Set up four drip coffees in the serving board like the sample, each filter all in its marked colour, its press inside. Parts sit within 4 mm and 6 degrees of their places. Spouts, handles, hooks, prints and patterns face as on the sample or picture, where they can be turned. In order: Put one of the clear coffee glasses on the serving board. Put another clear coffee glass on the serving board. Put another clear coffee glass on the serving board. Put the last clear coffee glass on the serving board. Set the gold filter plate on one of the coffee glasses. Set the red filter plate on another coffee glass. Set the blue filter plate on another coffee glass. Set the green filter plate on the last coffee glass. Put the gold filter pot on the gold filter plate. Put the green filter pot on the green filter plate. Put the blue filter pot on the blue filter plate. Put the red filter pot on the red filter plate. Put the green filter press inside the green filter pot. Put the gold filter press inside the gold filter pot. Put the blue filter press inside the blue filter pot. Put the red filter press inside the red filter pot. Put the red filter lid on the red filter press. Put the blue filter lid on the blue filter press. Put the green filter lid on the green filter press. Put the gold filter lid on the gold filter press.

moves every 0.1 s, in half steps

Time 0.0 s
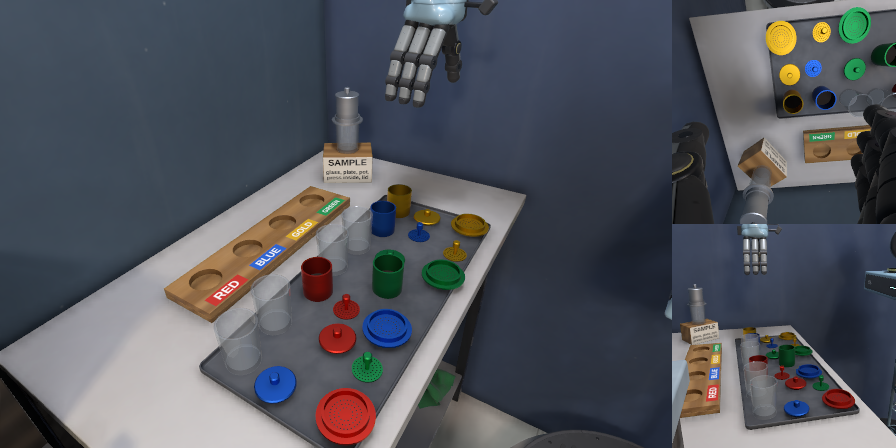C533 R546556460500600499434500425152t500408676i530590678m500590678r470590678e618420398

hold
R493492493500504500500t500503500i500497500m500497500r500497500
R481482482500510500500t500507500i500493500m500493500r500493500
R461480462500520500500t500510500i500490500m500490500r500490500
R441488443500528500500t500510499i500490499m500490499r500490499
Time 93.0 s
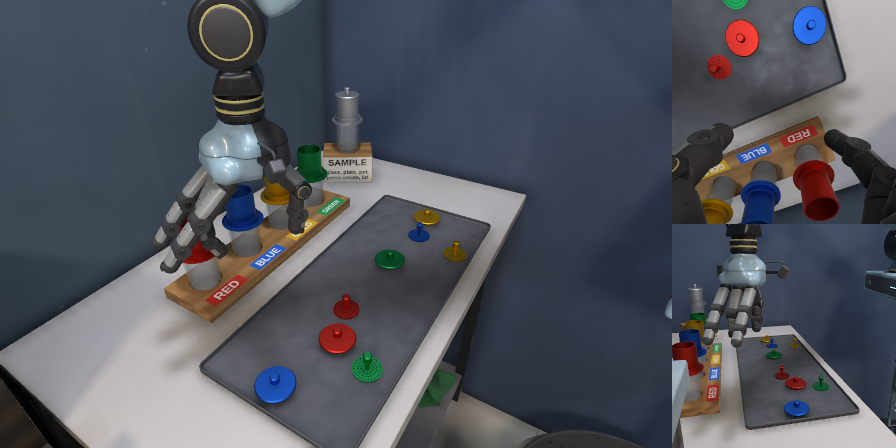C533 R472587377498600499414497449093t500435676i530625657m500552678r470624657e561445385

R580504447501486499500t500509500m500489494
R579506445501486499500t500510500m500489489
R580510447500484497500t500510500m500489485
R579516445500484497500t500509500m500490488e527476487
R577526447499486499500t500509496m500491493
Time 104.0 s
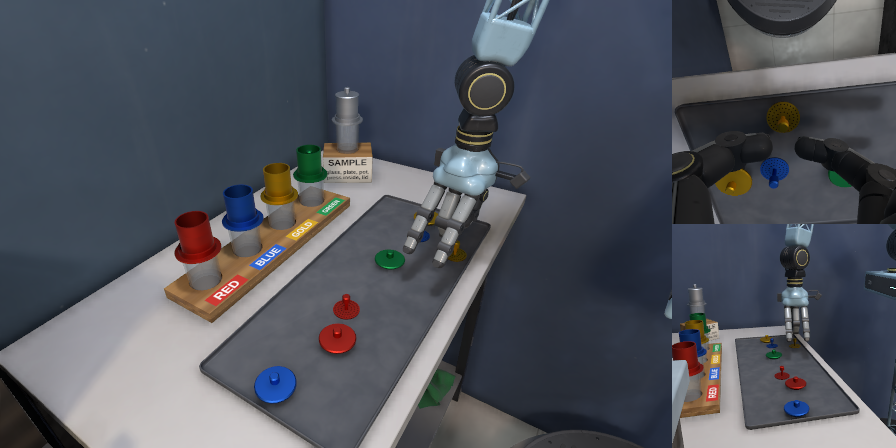C533 R558616419500600499433499426020t500477658i530625657m500520660r470624657e591436411

R501518499500498500500
hold
R500498500
hold
hold
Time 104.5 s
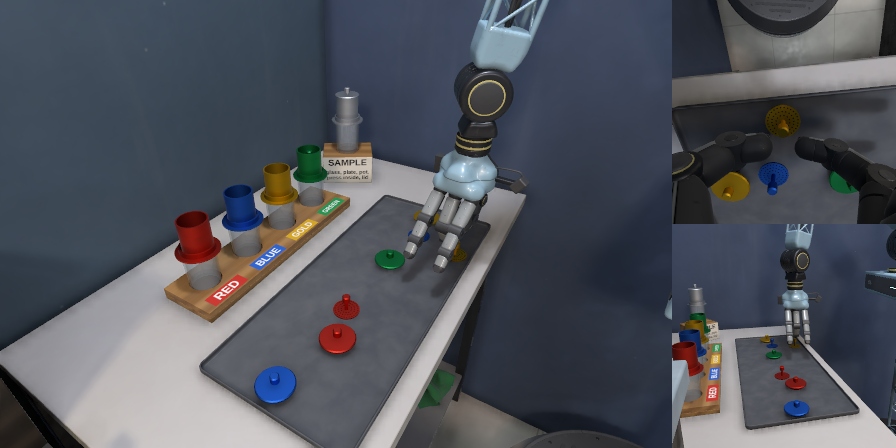C533 R558618419500600499433499425020t500477658i530625657m500520660r470624657e589438411

hold
R500512500t500504500m500497500
R499524499t500505500m500495500
R499528499
R500520500t500504500m500495500
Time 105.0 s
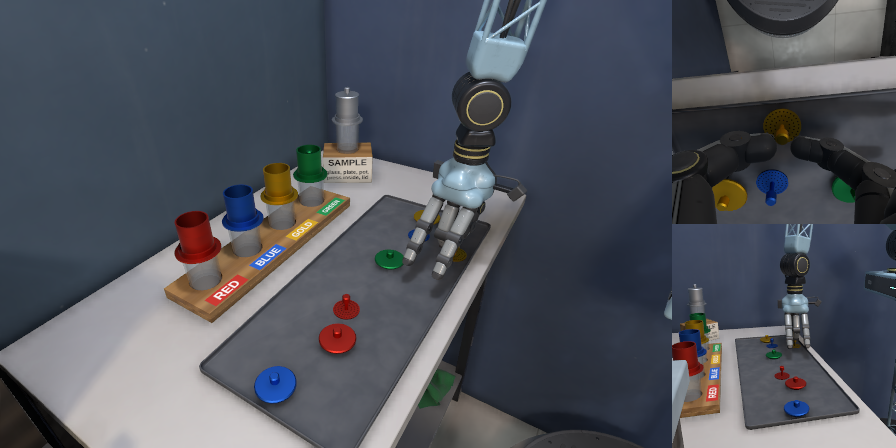C533 R558622419500600499433499425011t500481658i530625657m500516660r470624657e585440412

R500510500t500503500m500495500
Rt500503500m500495500
Rt500504500m500495500
Rt500500499m500499499
Rt500502498i500496504m500495497r500497503
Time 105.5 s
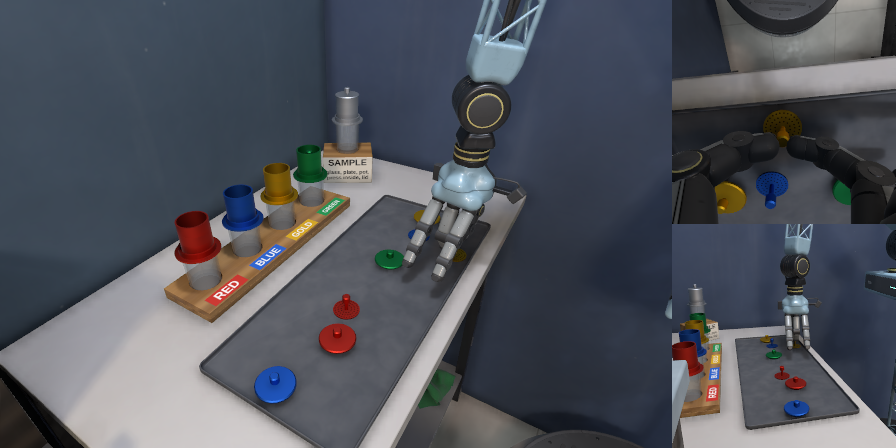C533 R558623419500600499433499425006t500483658i530625657m500513660r470624657e584441412

Rt500504497i500493506m500492495r500493506
Rt500505497i500493506m500491495
R501496501t500506497i500492506m500490495r500492506
R500480500500502500500i500492506r500492506
R499458501500504500500i500492506r500492506
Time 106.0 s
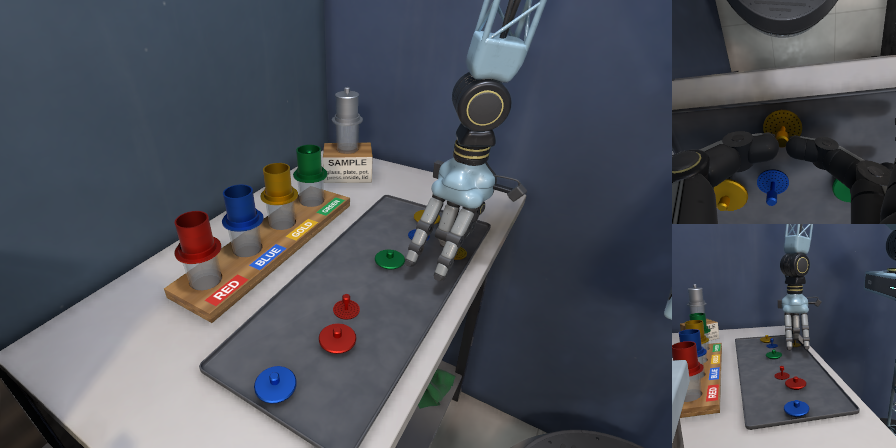C533 R558621419500600499433499426006t500483658i530613666m500512660r470613666e585440412

R492432503500508500500i500492505r500492505
R483414506500514500500i500492505r500492505
R466404509500518500500i500492505r500493504
R451402513500518500500i500492505r500493504
R434410519499518499500
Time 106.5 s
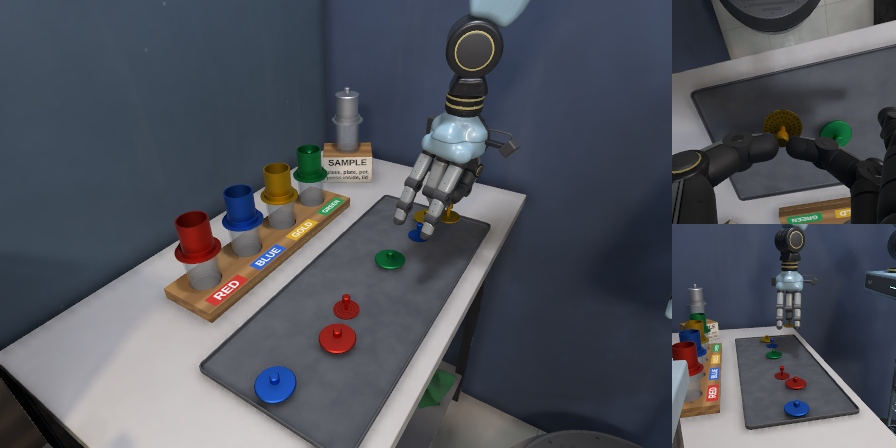C533 R551599421500600500424500435006t500483658i530601674m500512660r470602673e601428405

R421422523499518499500i500497501r500495502
R410436526499520501500
R403446528499518501500i500499500r500497501
R400458531500518500500i500497501r500497501
R396466532500518500500
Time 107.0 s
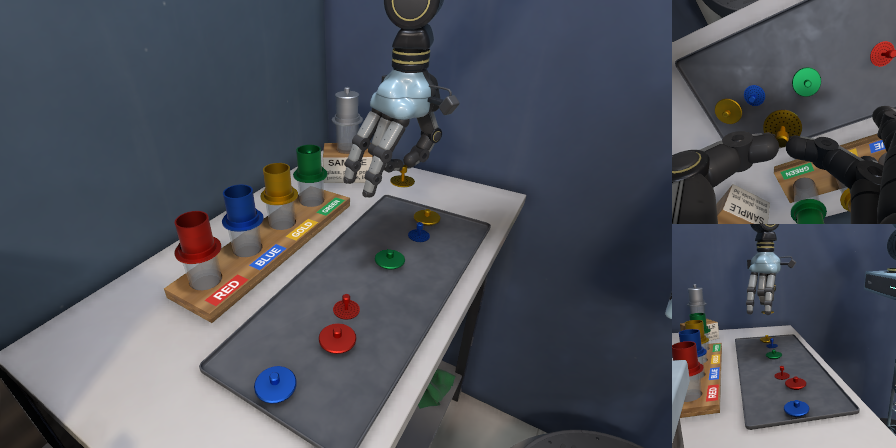C533 R528585428500600499415500448006t500483658i530597675m500512660r470596676e600428403

R391474531500520500500i500497501r500498501
R391478531500518500500
R391484531501518501500
R393488532501518501500
R393492532500518503500
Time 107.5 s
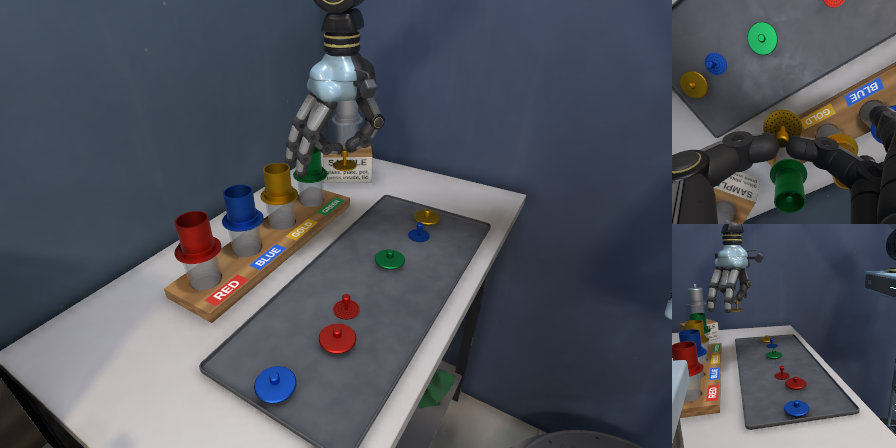C533 R503580435501600499408500461006t500483658i530595676m500512660r470595676e586436406

R391496531500518503500
R391500531501518501500
R394500531501518501500
R406504528501516501500
R421508523501514501500
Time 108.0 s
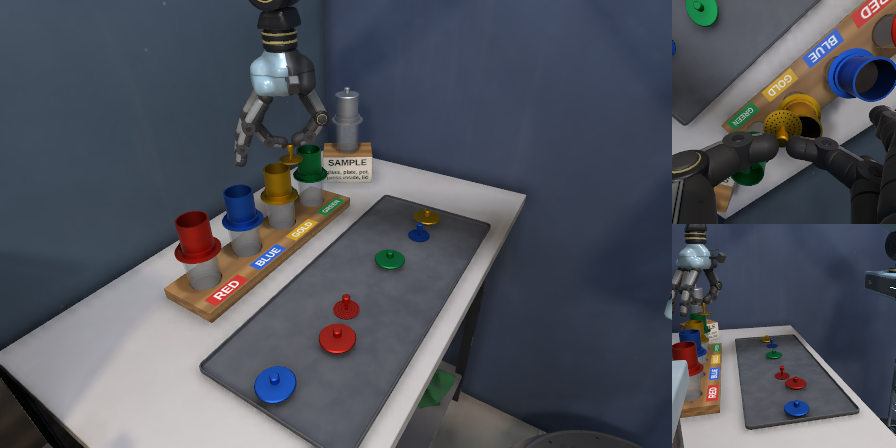C533 R477580443500600499403500476006t500483658i530595676m500512660r470595676e570450410

R446514518501510501500
R466518509501506501500
hold
R497504500
R501500499500500503500
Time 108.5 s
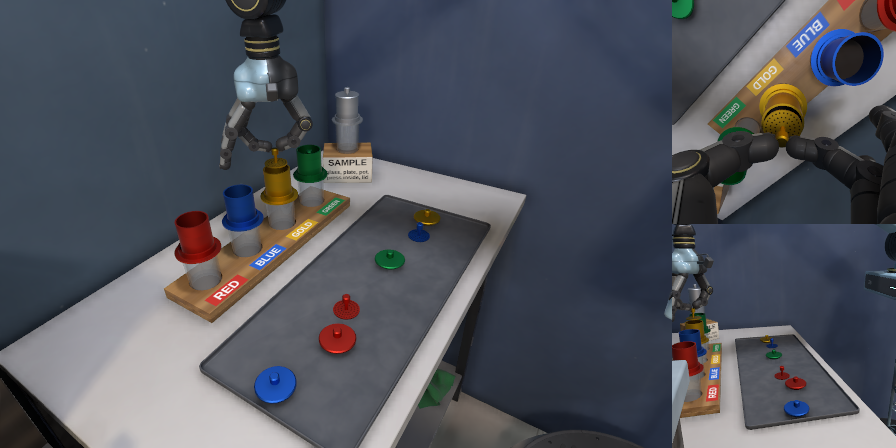C533 R469583445500600499402500481006t500483658i530595676m500512660r470595676e563457411

hold
R501500501
R499500501
R499504501
R499512501
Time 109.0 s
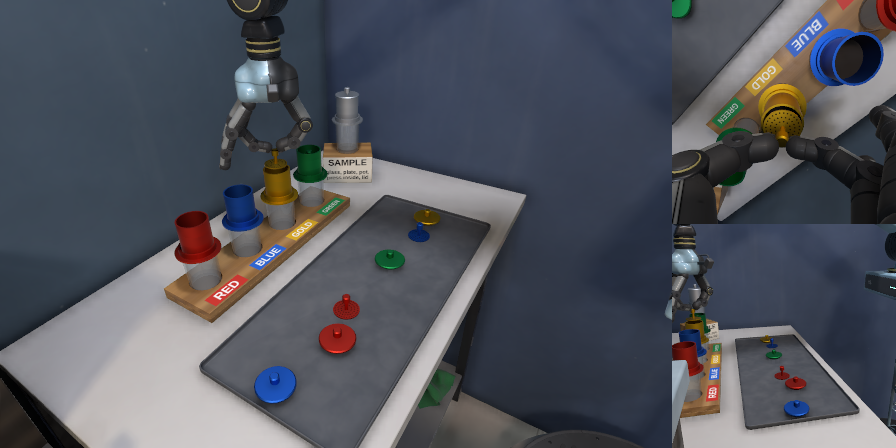C533 R469584445499600499402499481006t500483658i530595676m500512660r470595676e564457412

R500520500
R500526500
R500532500e492516511
R500532500e492518511
R501526501e494514509
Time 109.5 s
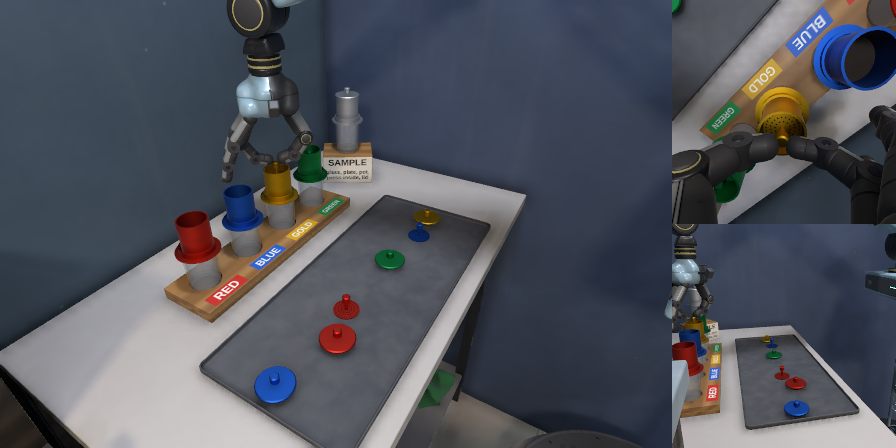C533 R468591445499600499402499481006t500483658i530595676m500512660r470595676e562460413

R501516501
hold
R500502500
hold
hold
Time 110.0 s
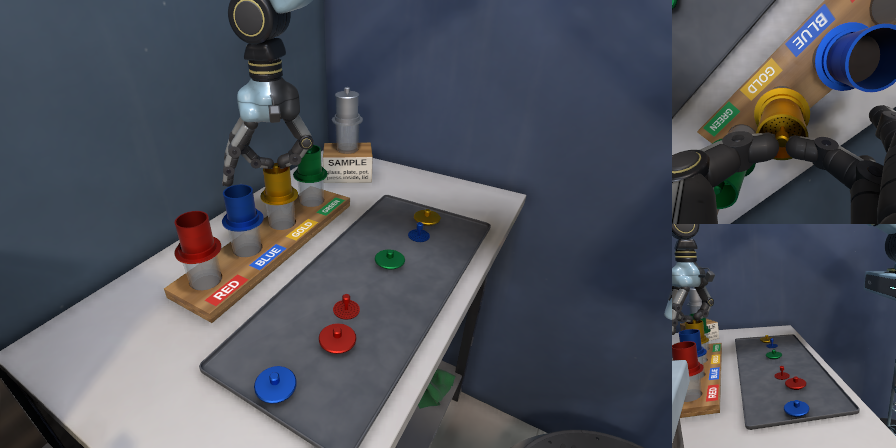C533 R469592445499600499402499481006t500483658i530595676m500512660r470595676e562461414

Rt500503498m500495498
Rt500499500m500499500
Rm500501500
Rt500499500
Rt500498500i500502499m500502500r500502499
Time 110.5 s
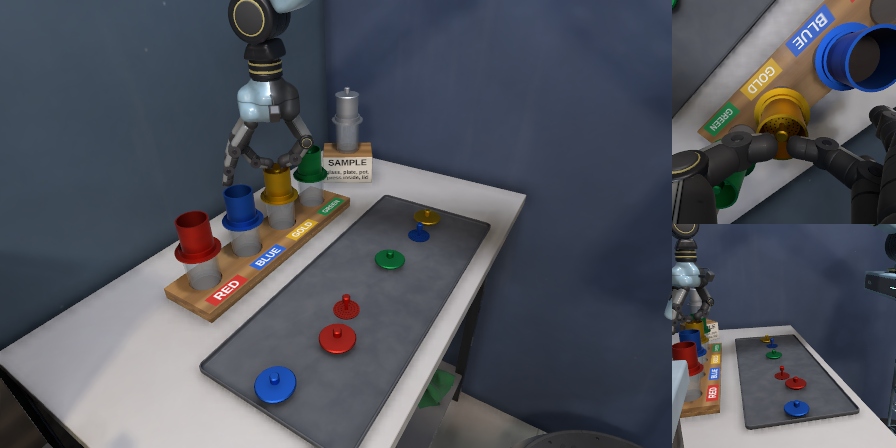C533 R469592445499600499402499481007t500482658i530595676m500513660r470595676e562461414

Rt500496500i500515492m500506500r500515492
Rt500495500i500517491m500507500r500520489
Rt500497500i500516490m500506500r500520488
Ri500515490r500515489
Ri500512491r500510492
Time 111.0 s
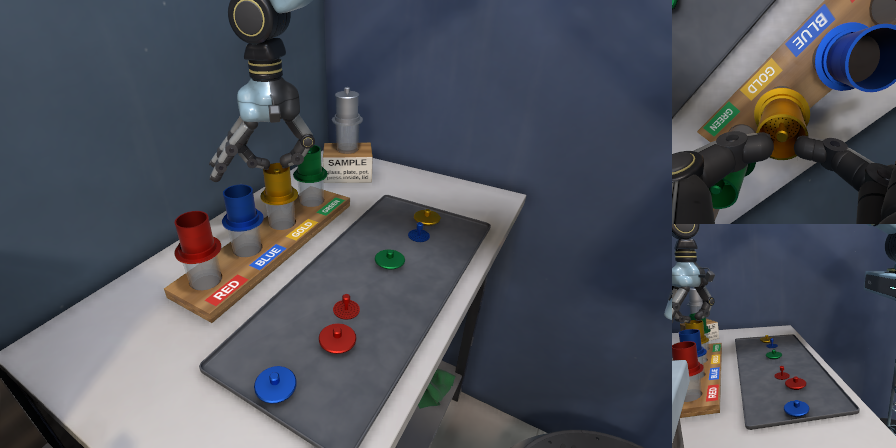C533 R469592445499600499402499481019t500478658i530619662m500520660r470620662e562461414

Ri500508493
Ri500503497r500505496
R503490500i500503497
R506472500i500503497
R525462497500502500500r500502498
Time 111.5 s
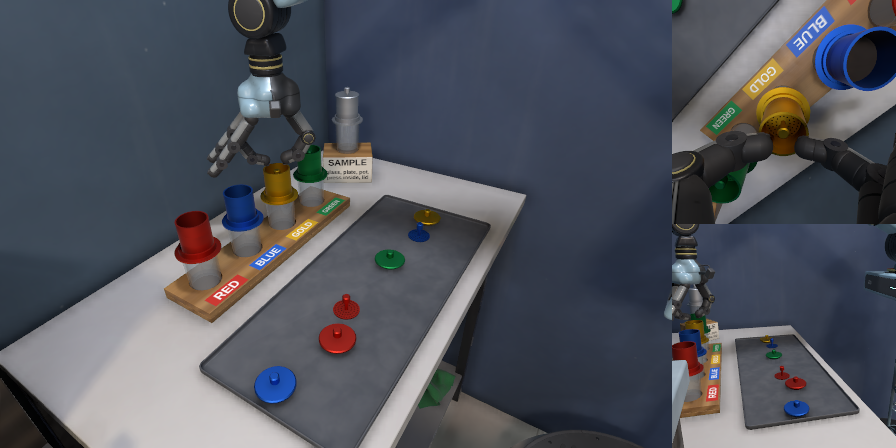C533 R469589445499600499402499481019t500477658i530619662m500520660r470623659e562460413

R558468492i500503497
R589482489500504500500i500503497
R605492488500504500500i500503497
R610498488499506499500i500503497
R612504486i500504496
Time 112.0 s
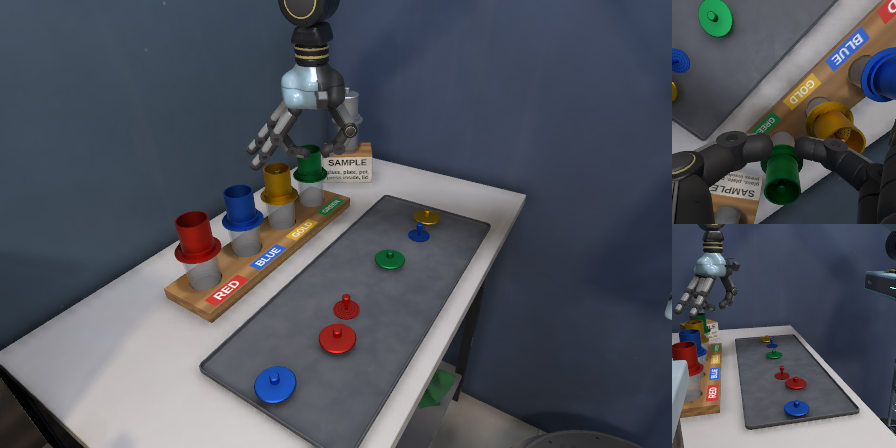C533 R492586443499600499401499485019t500477658i530616665m500520660r470623659e576446410

R612508486499504499500
R612512486500504497500i500506495
R612518486500506497500
R609524486499506499500
R605534488i500505496
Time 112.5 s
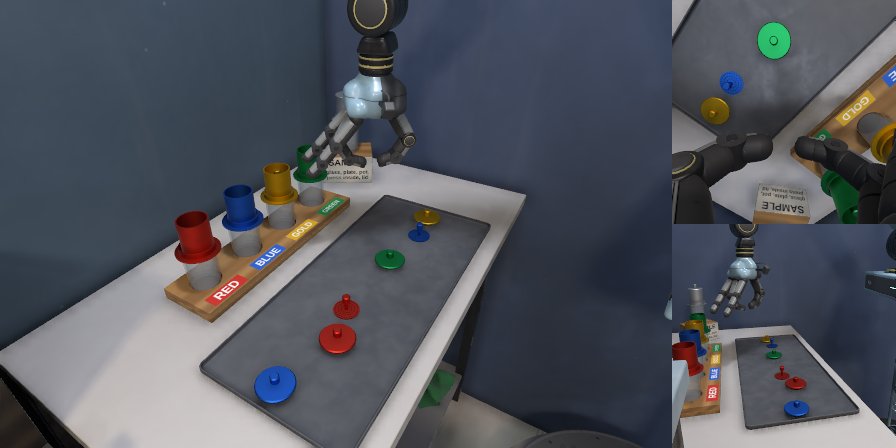C533 R520590439499600499401499489019t500477658i530618663m500520660r470623659e589435407

R602544488499504499500i500505496
R593558488500504497500i500505496
R585572491501506499500i500504496
R566580492500504500500
R547586495500504500500
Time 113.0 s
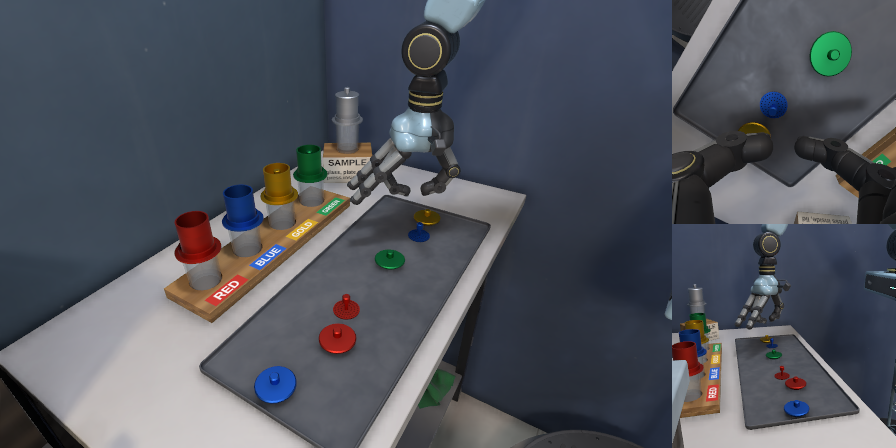C533 R540607437499600499400499492019t500477658i530624658m500520660r470623659e592436410

R527578495
R513562498
R504538499500502500500
R503518500
hold
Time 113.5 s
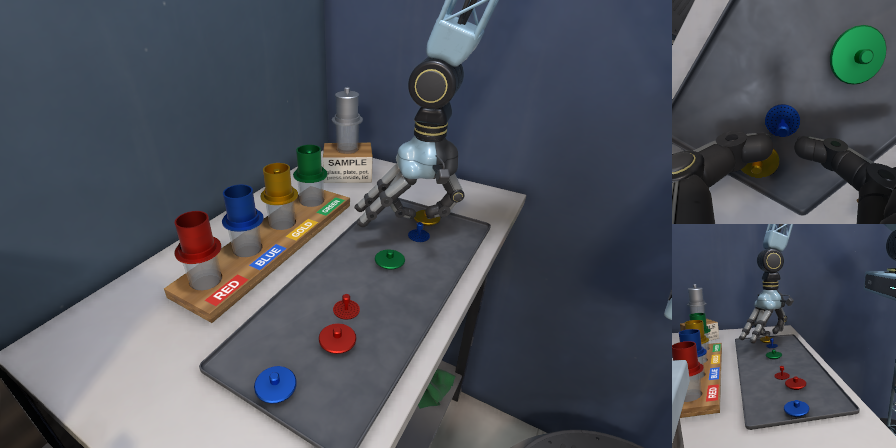C533 R543618436499600499400499494019t500477658i530624657m500520660r470623659e585443416

hold
hold
R500512500t500502500m500498500r500502498
R500524500t500505500m500495500
R500528500m500495500
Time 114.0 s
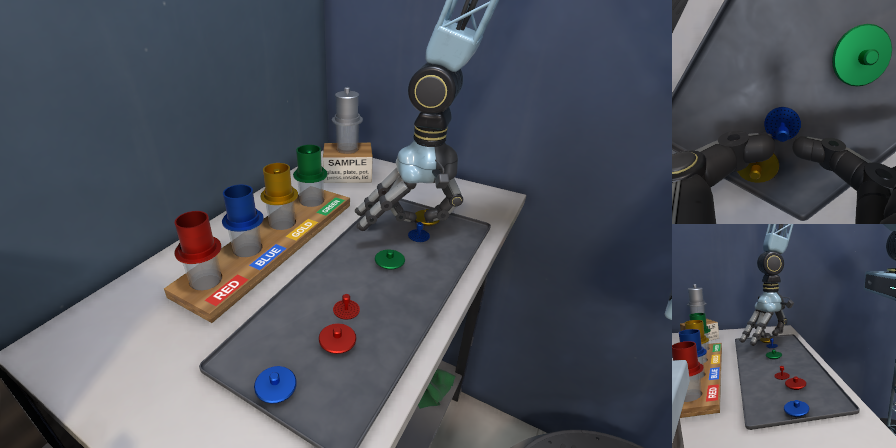C533 R543621436499600499400499494014t500480658i530624657m500517660r470622659e584444416

R500520500t500504500m500495500
R500510500t500504500m500495500
Rm500495500
Rt500504500m500495500
Rt500500499m500498499
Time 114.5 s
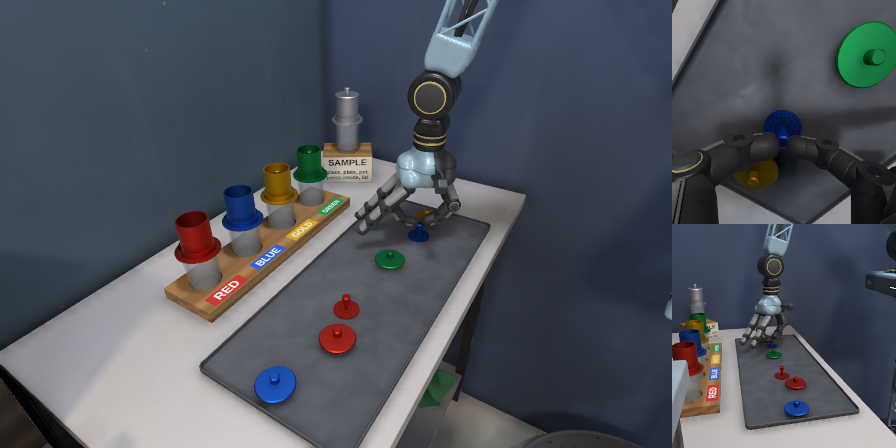C533 R543623436499600499400499494006t500483659i530624657m500513661r470622660e582446417

Rt500503497i500496504m500494496r500500499
Rt500505496i500493506m500491494r500496503
Ri500493506r500493506
R500496500t500507496i500492506m500490494r500494505
R500478500i500492506r500495503
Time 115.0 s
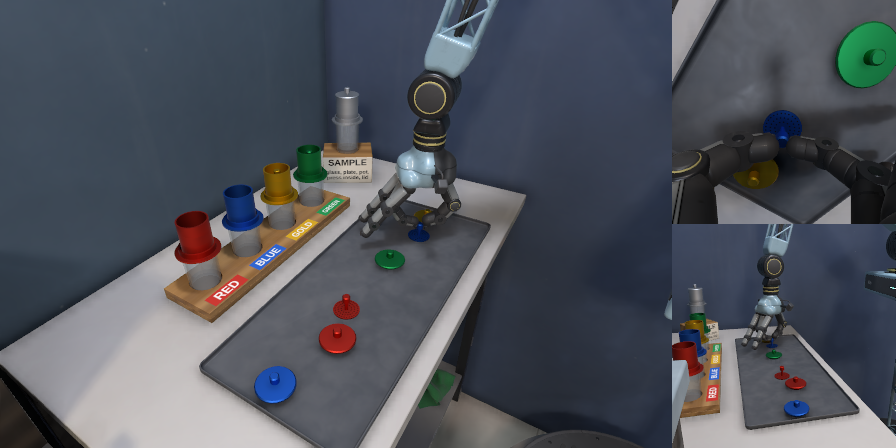C533 R543623436499600499400499494006t500483658i530615665m500512660r470612667e582446417

R499454499500498500500i500492506r500496503
R490424499i500492505m500490495r500498501
R479406496500496500500i500492505
R458396495i500493504
R440398489499496499500i500493504r500496502
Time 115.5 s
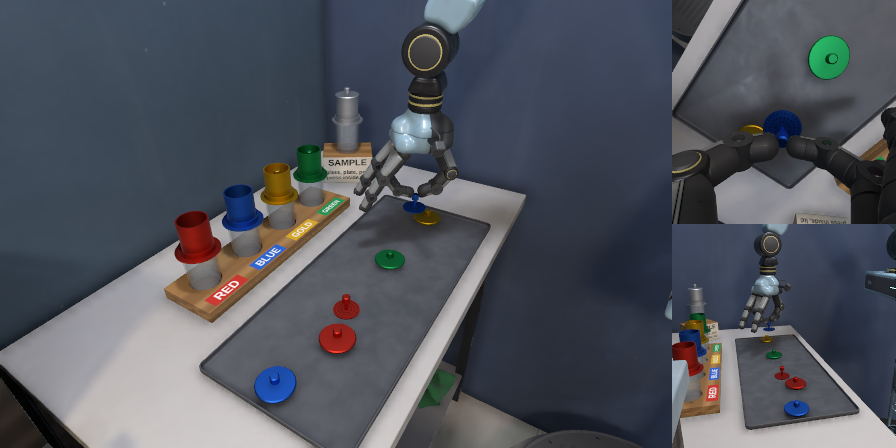C533 R537602435499600500400499492006t500483658i530604672m500512660r470608670e591435410

R421410487499496499500r500494503
R408424485499496499500i500495502r500494503
R395438484500496500500r500494503
R391448483500496500500i500497501r500494503
R387460481500496500500i500497501r500495503
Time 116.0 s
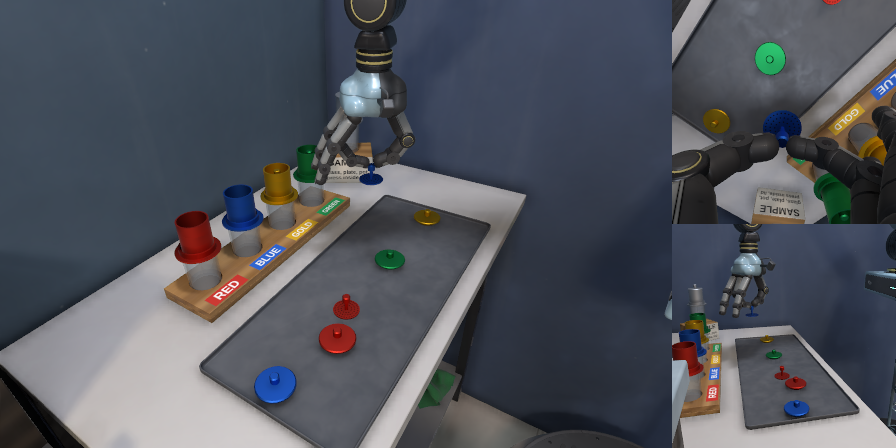C533 R513585431500600499401500488006t500483658i530597675m500512660r470598675e590433402

R384468481500496500500
R381478481500496500500
R380484483501496501500
R381488481500496503500
R381492481500496503500
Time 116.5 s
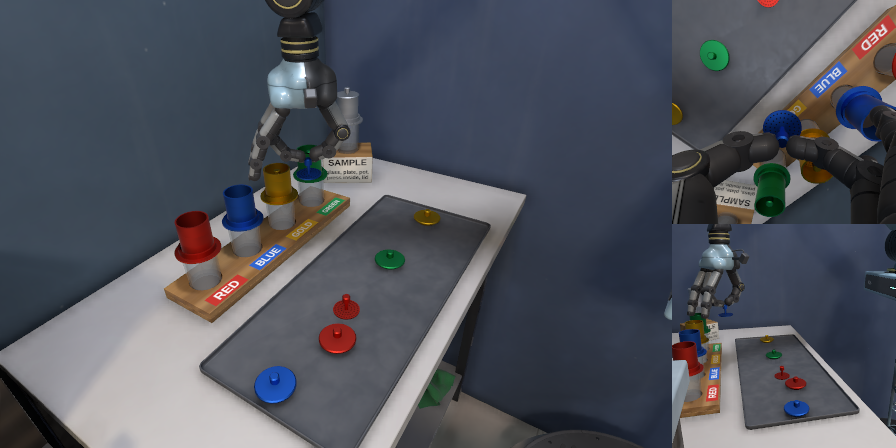C533 R483580427500600499401500485006t500483658i530595676m500512660r470596676e575441402

R381496481499496501500
R381500481501496501500
R391504483501496501500
R408506485
R436514491500498503500
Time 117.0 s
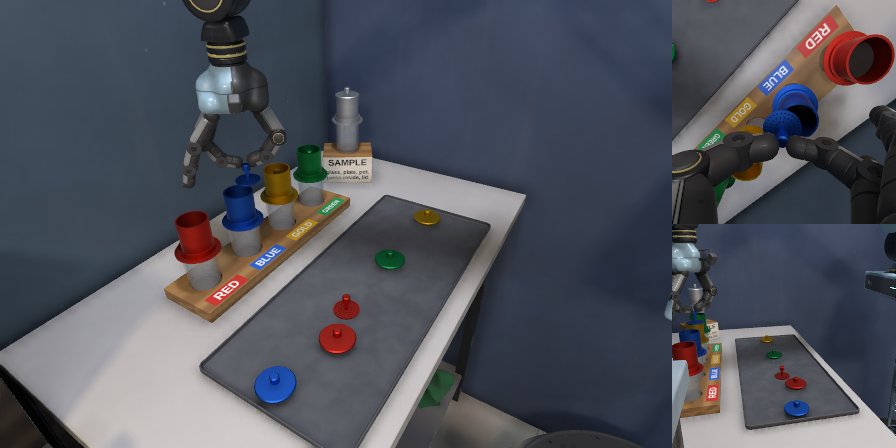C533 R457581423500600499402500482006t500483658i530595676m500512660r470596676e558456401

R463518495500498503500
R486514497
hold
hold
hold
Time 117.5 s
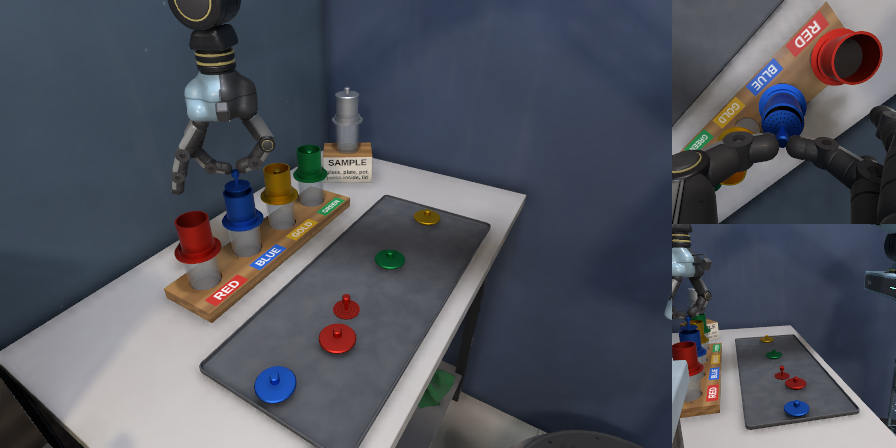C533 R454583422500600499402499481006t500483658i530595676m500512660r470596676e554460401

hold
R500504500
R499508499
R499516499
R500520500
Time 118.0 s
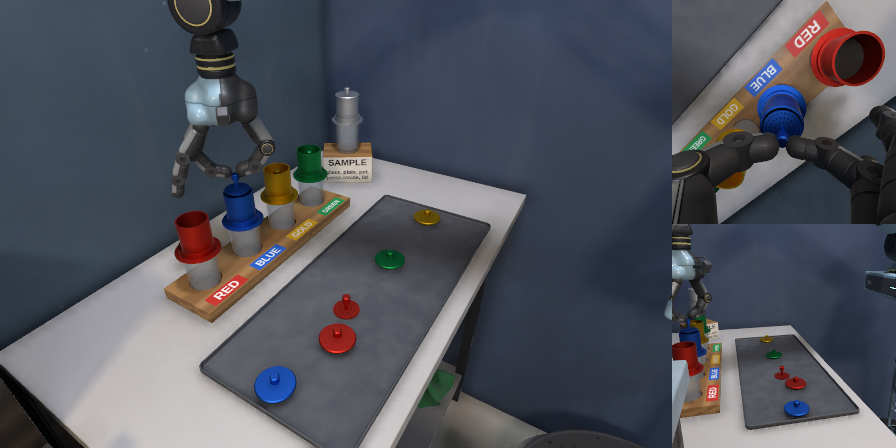C533 R453585422499600499402499481006t500483658i530595676m500512660r470596676e554461401

R501528501
R501534501
R500530500
R500522500
hold
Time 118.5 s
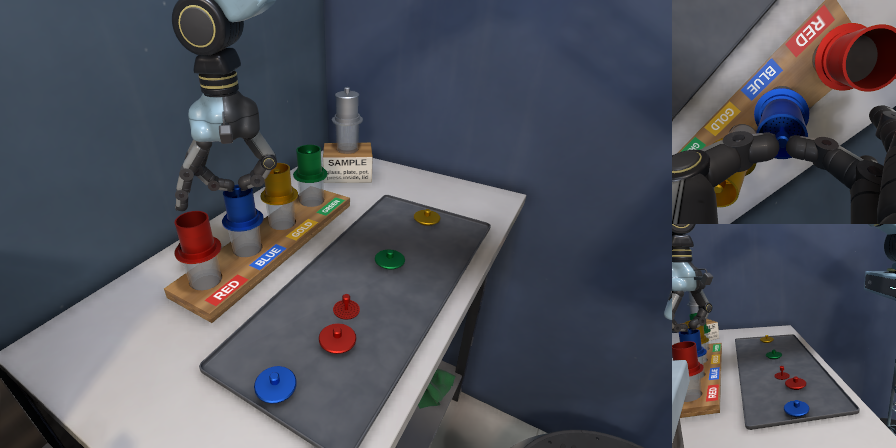C533 R454592422499600499402499481006t500483658i530595676m500512660r470596676e552464402

R500504500
hold
R500500500
hold
Rt500503498m500495497
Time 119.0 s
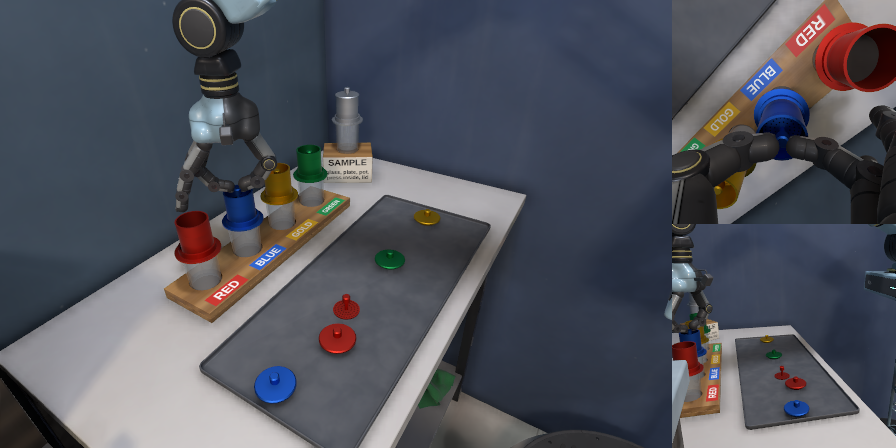C533 R453592422499600499402499481006t500483658i530595676m500512660r470596676e551464402

Rt500501500m500499500
Rt500499500m500501500
hold
Rt500498500m500502500
Rt500496500i500513493m500505500r500513493
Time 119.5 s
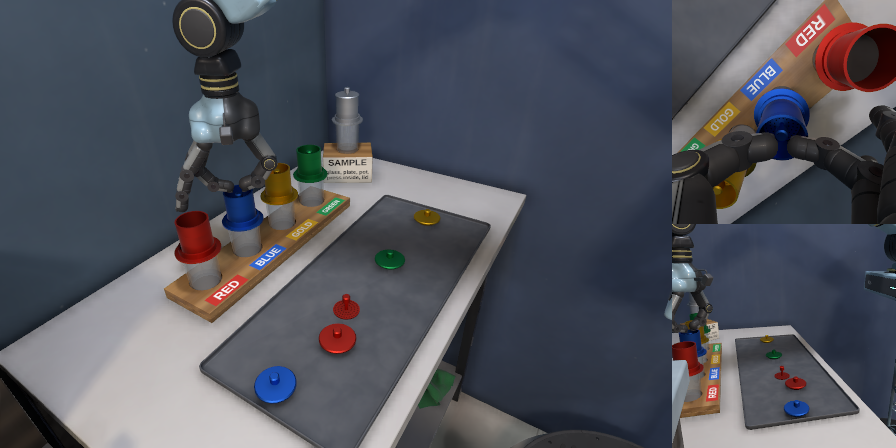C533 R453592422499600499402499481009t500482659i530595676m500514661r470597676e551464402

Rt500494500i500520489m500507500r500520487
Rt500496500i500520488r500519488
Ri500516489r500515489
Rt500500499i500511492r500510492
Rr500506495
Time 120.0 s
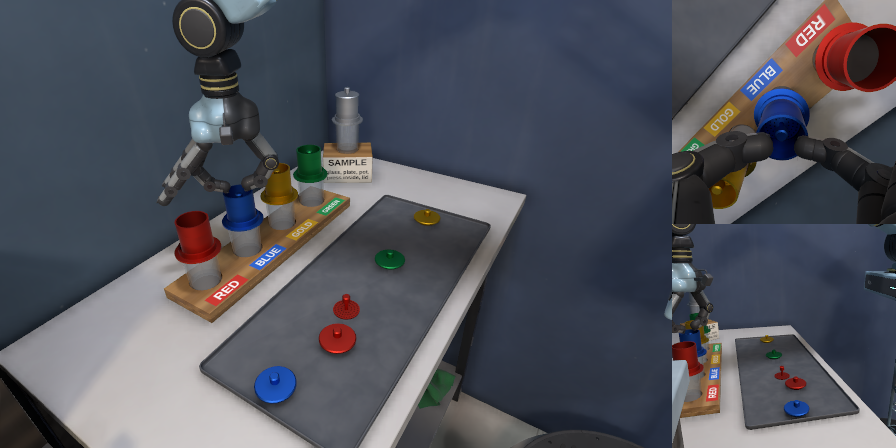C533 R453592422499600499402499481019t500477658i530623659m500520661r470622660e551464402

Ri500503497
R501490499r500503497
R504472499i500503497
R520462486500498500500i500504496
R546468464500496500500r500503497
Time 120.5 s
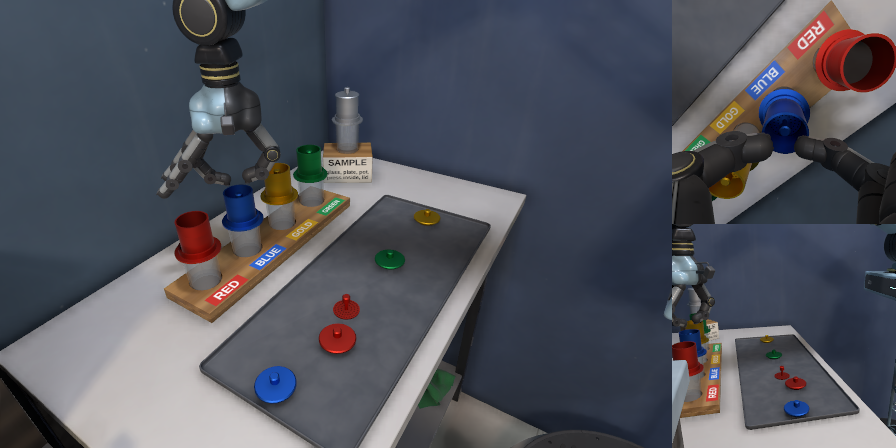C533 R456587420499600499402499480019t500478657i530621660m500520661r470622659e554461401

R570482443500496500500i500505496
R583494433500496500500i500503497
R586502430499494499500i500503497e546442478
R587510428499494499500i500501499e544448478
R587516431499494499500
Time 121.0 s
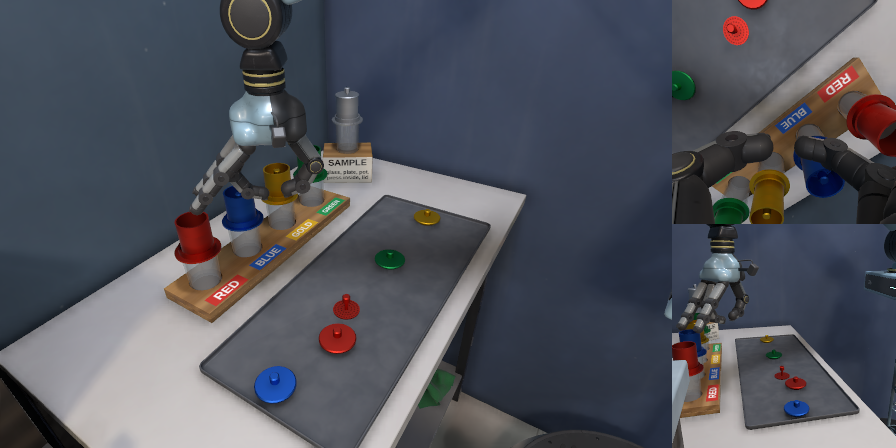C533 R476587404499600500403499476019t500478657i530625657m500520661r470622659e565445395

R587524428
R583534430500496497500
R579544434500494497500
R572558441499494499500
R565572448499494499500
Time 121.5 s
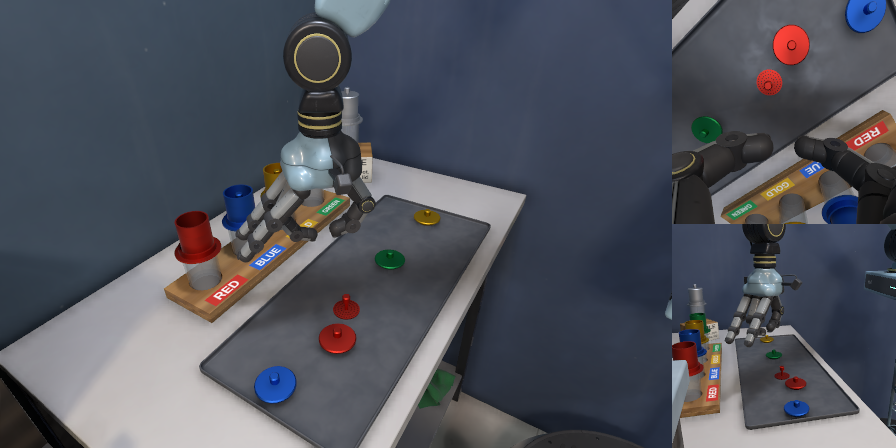C533 R496598387499600499404499472019t500478657i530625657m500520661r470622659e570439388

R552584461499496499500
R535588473500496500500
R520580483500496500500
R510564493500496500500
R503540497
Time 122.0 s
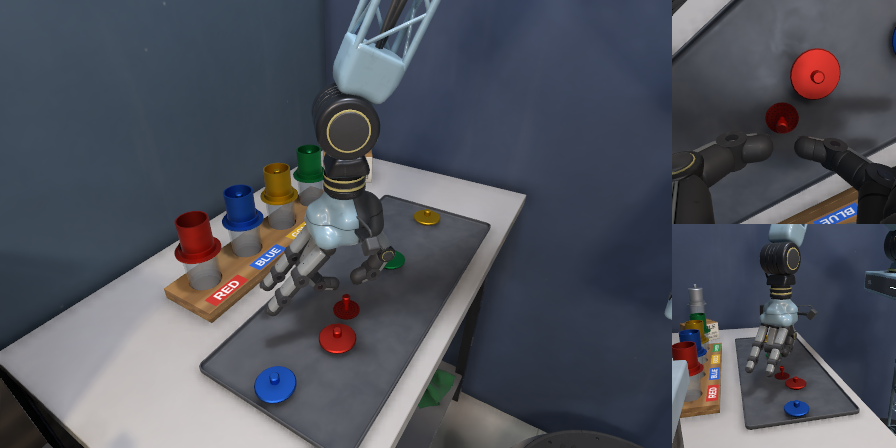C533 R503617382500600499405500468019t500478657i530625657m500520661r470622659e560446386

R503518500
hold
hold
hold
R500512500t500502500m500498499r500503497
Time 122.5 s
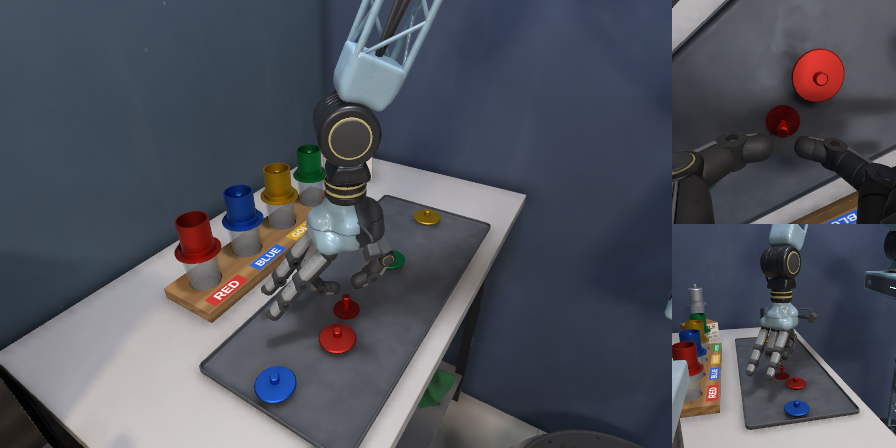C533 R503618382500600499405499468019t500478657i530625657m500520661r470622659e559447386

R500524500t500505500m500494499
R500528500m500495500
R499520501t500504500m500495500r500503497
R501510501t500503500m500495500
Rt500503500m500495500
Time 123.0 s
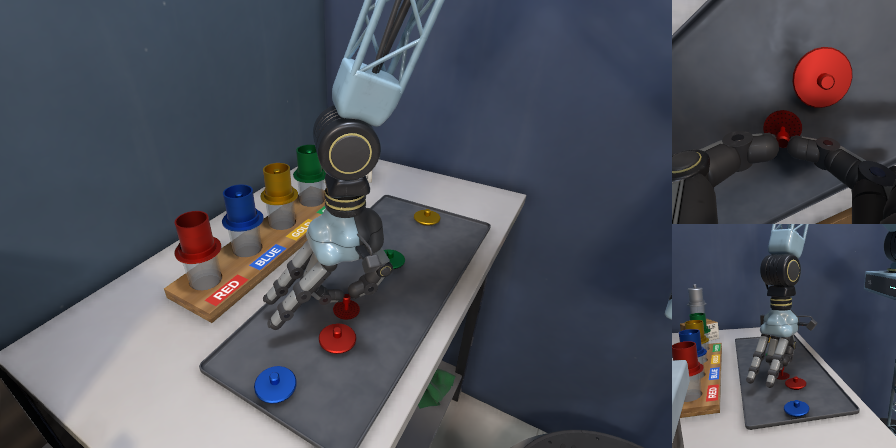C533 R503623382500600499405499468007t500483658i530625657m500513660r470621660e556451386

Rt500504500m500495500
Rt500500499i500499501m500498499
Rt500502497i500495504m500494496r500501499
Rt500505496i500493506m500491494r500497503
R500500500i500493506r500493505
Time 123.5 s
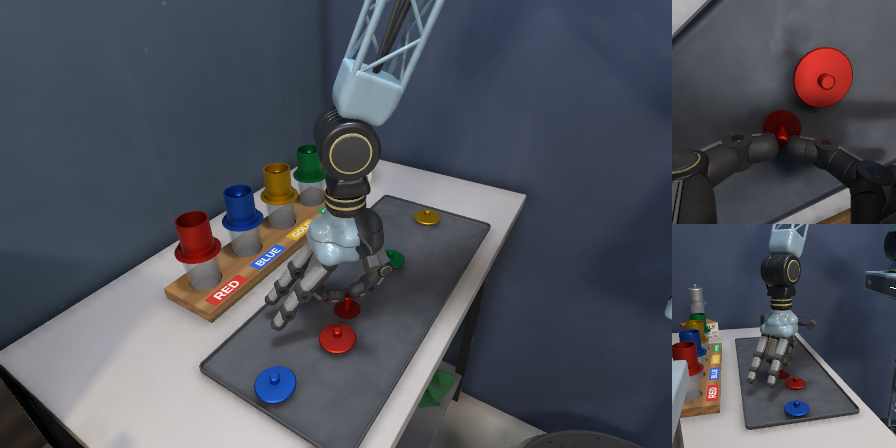C533 R503623382500600499405499468006t500482658i530620661m500512660r470618663e556451386

R500496500t500507497i500492506m500490495r500492506
R500480500i500492506r500492506
R499458501i500492506r500492505
R493432501i500492505
R487416504i500492505
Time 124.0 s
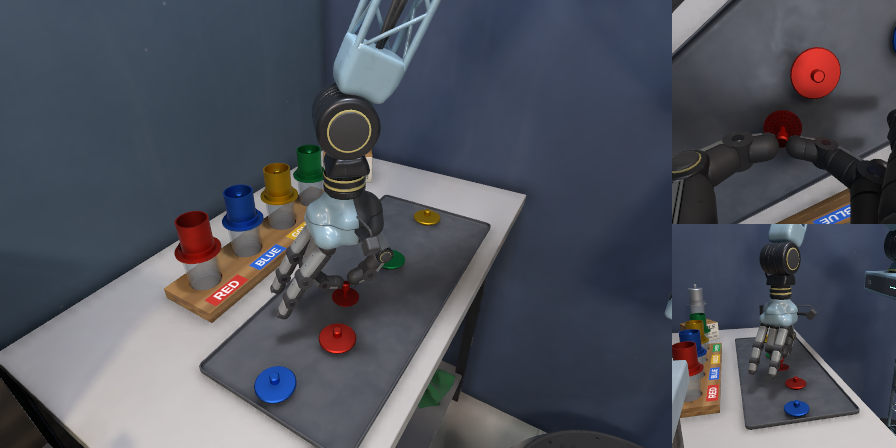C533 R502614383499600499405499468006t500483658i530607670m500512660r470606671e560446386

R473404507i500493504r500494503
R462400510i500493504r500493504
R444406515
R431416516i500496502r500495502
R417430522
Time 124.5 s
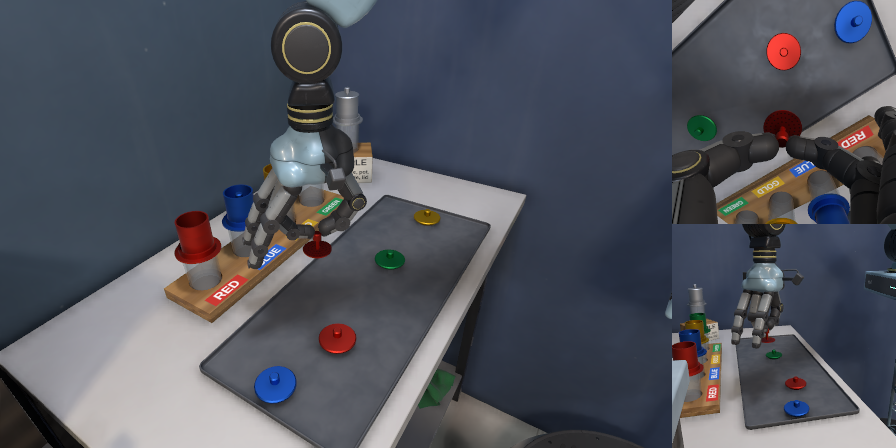C533 R490591386499600499405499468006t500483658i530599675m500512660r470598675e570438386

R407442524i500497501r500497501
R401456526
R397464525i500497501r500498501
R396474526
R394480528
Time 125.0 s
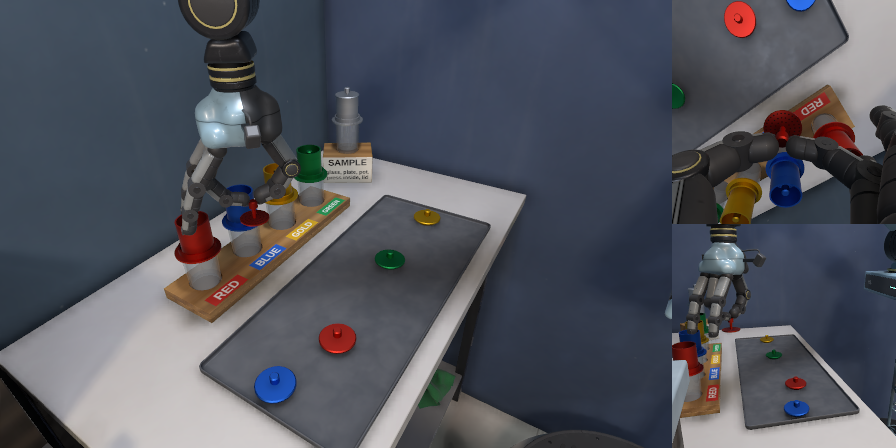C533 R467581391500600499405500468006t500483658i530596676m500512660r470595676e562446389

R393490529
R396494526
R407502524
R422508519
R449516515
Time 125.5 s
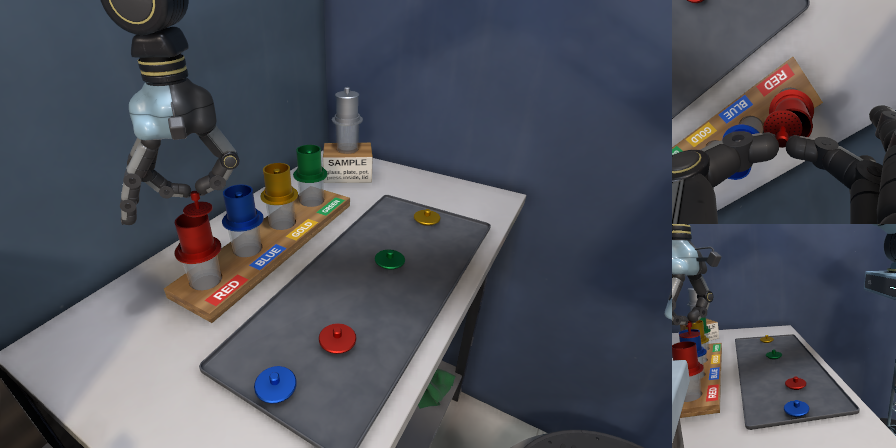C533 R441581398500600499405500468006t500483658i530595676m500512660r470595676e547463391

R470518507
R489512503
hold
R501500501
hold
